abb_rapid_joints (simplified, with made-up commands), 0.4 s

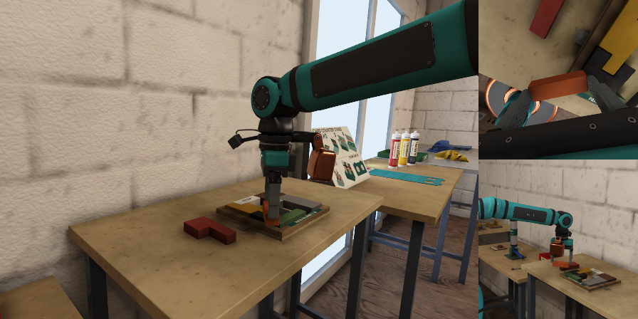R joints 11 -14 116 1 78 130, 500 -79 935, 0 1 -100, 63 -78 -1, 88. Camera 187 400 1132, 64 -75 -17, -76 -65 3
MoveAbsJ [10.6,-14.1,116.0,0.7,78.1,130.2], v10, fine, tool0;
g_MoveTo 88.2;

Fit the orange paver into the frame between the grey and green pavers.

MoveAbsJ [22.0,-9.3,111.8,0.1,77.3,91.0], v300, fine, tool0;
g_MoveTo 78.2;
